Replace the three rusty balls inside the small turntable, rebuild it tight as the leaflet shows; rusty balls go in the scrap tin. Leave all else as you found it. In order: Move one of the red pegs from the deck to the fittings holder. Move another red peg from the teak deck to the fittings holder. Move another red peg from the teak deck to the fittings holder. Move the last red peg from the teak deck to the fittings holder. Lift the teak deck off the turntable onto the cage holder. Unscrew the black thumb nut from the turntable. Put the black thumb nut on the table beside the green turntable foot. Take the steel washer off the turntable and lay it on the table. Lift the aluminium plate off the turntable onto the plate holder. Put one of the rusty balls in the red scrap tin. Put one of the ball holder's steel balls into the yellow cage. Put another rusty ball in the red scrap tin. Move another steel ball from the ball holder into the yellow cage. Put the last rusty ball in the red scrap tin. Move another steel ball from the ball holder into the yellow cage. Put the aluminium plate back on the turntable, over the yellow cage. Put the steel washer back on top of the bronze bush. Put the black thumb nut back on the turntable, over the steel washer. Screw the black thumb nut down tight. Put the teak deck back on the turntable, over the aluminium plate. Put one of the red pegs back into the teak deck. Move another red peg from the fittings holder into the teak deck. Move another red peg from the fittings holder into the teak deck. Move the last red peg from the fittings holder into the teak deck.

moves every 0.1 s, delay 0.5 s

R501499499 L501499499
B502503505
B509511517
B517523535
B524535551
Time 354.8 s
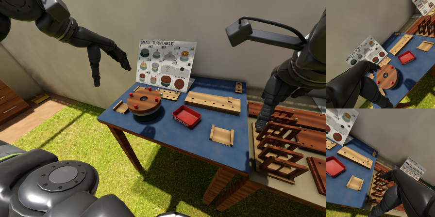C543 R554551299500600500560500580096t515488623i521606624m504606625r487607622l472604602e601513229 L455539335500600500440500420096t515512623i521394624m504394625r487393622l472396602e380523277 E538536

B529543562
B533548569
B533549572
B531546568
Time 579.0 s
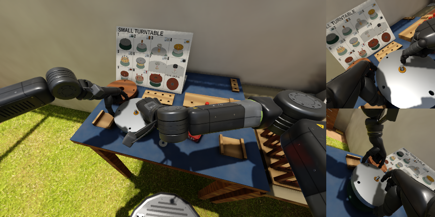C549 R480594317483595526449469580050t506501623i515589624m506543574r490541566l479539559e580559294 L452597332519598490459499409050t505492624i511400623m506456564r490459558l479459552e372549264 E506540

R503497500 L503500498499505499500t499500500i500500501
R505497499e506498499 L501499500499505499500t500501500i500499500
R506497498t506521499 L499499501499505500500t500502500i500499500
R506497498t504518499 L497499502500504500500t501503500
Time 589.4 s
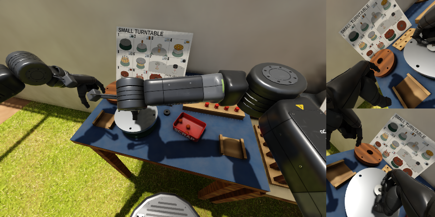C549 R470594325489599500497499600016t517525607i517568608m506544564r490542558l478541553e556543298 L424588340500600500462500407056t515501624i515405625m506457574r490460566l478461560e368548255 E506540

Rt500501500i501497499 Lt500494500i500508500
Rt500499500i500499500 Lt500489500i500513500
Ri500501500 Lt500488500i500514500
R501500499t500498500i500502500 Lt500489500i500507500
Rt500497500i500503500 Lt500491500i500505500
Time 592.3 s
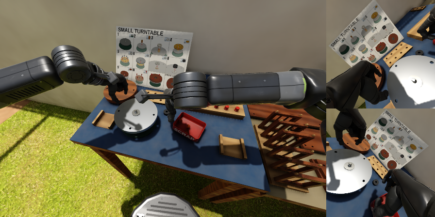C549 R506588320494600500488499599029t516517607i516577607m506544574r490540566l478539560e588539291 L456585340500600500465500407027t515483624i515424625m506457574r490460566l479461560e378544274 E506540

R540499493500497498500e528504463 L547535498e542515522
R525498496 L527542498
R511499498 L511538499501500499500
L502525499
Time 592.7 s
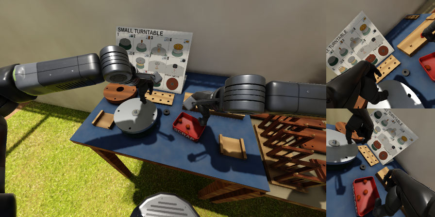C549 R532588316497600501482499598029t516517607i516577607m506544574r490540566l478539560e613541275 L484586339499600499467499406027t515483624i515424625m506457574r490460566l479461560e397541292 E506540

hold
L499503499
hold
hold
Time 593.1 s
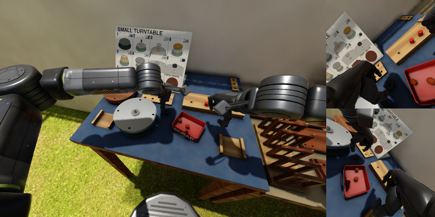C549 R546588314499600501479499598029t516517607i516577607m506544574r490540566l478539560e624542260 L500598339499600499467499405027t515483624i515424625m506457574r490460566l479461560e413545302 E506540

hold
hold
hold
R498499499 L498499499
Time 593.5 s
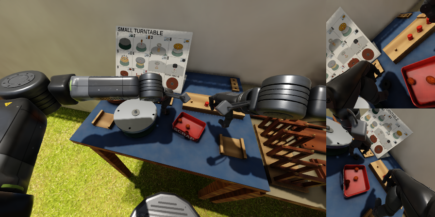C549 R546588314500600501479499598029t516517607i516577607m506544574r490540566l478539560e625542259 L501603339500600500467500405027t515483624i515424625m506457574r490460566l479461560e414549302 E506540

L497499499
R498499499
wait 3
L499506500
L499513500
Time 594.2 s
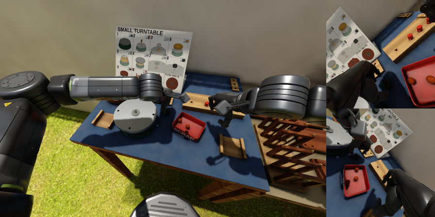C549 R546588314500600501479499598029t516517607i516577607m506544574r490540566l478539560e625542259 L500603339500600500467500405027t515483624i515424625m506457574r490460566l479461560e414549302 E506540

L499517500
L499514499
L499508499
hold
hold
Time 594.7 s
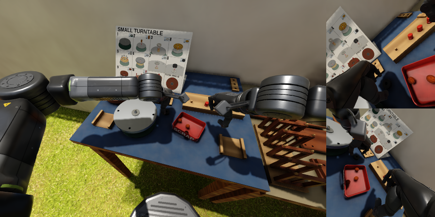C549 R546588314500600501479499598029t516517607i516577607m506544574r490540566l478539560e625542259 L500604339500600500467500405027t515483624i515424625m506457574r490460566l479461560e414550302 E506540

Lt500497500i500503500
Lt500495500i500505500
Li500505500
Lt500496500i500505500
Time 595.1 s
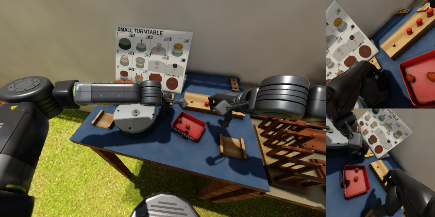C549 R546588314500600501479499598029t516517607i516577607m506544574r490540566l478539560e625542259 L500610339500600500467500405027t515483624i515424625m506457574r490460566l479461560e414553302 E506540

Li500505500
Lt500497501i500506500
Lt500497501i500506500
Lt500496500i500501500
Lt500494498i501507498m500500499r500500499l500500499
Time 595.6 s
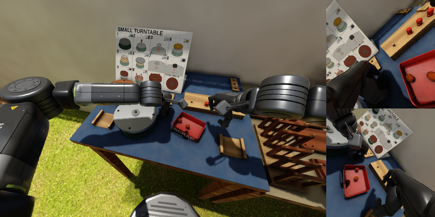C549 R546588314500600501479499598029t516517607i516577607m506544574r490540566l478539560e625542259 L500610339500600500467500405021t515479624i515428625m506457574r490460566l479461560e414553302 E506540

Lt501487497i502514496m500500497r500500497l500500497
Lt501482495i503520494l501500497
L499496499m500500497r500500497
L499492499t502480495i503519494m500500497r500500497l501499497
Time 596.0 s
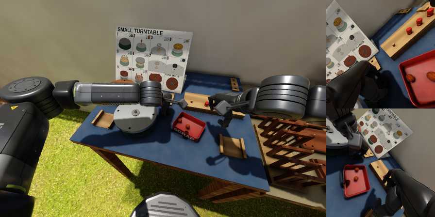C549 R546588314500600501479499598029t516517607i516577607m506544574r490540566l478539560e625542259 L500610339500600500467500405017t515476625i515433626m506457574r490460566l479461560e414553302 E506540

L499487499m500500497e501490500
L500483499m500500497r500500497l500500498
L500475500m500500497r500500497l500500498
R499499499 L499467499
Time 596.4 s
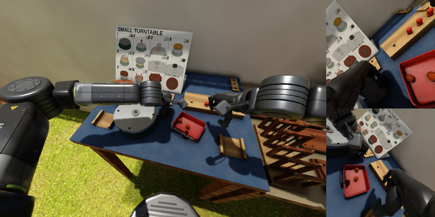C549 R546588314500600501479499598029t516517607i516577607m506544574r490540566l478539560e625542259 L500610339500600500467500405015t515475624i515435625m506456572r490460564l479461557e414553302 E506540

L495455498m500500497r500499497l500499498
L490449495500497500500
L478454490500487500500e489473493
L467466484500475500500m500499498r500499499l500499499e488476492
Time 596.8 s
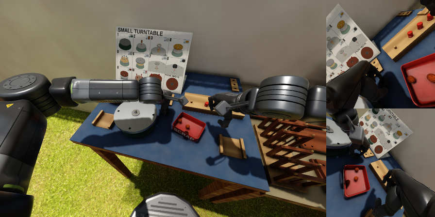C549 R546588314500600501479499598029t516517607i516577607m506544574r490540566l478539560e625542259 L500606339500600500467500405015t515475625i515435625m507456568r490460561l479460555e414550302 E506540

L454477479500467500500e483481489
L448482477500464500500e481486488
L448485477499465500500r499499499
L454487479499469501500e484485488
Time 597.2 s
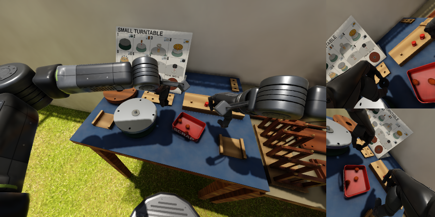C549 R546588314500600501479499598029t516517607i516577607m506544574r490540566l478539560e625542259 L498589338500600500470500405015t515475625i515435625m507456565r490459557l478459552e412544301 E506540

L465491484499476501500e487480488
L475496488500483501500e492481490
L487500494500491501500e497489495
L494500497e498496498
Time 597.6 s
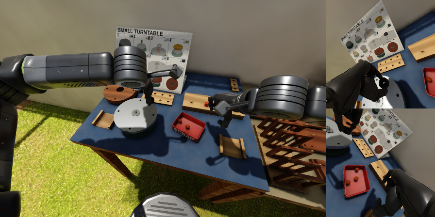C549 R546588314499600501479499598029t516517607i516577607m506544574r490540566l478539560e625542259 L481580330500600501511501401015t515475625i515435625m507455563r490458557l478458551e406536297 E506540

Le501499500
hold
hold
hold
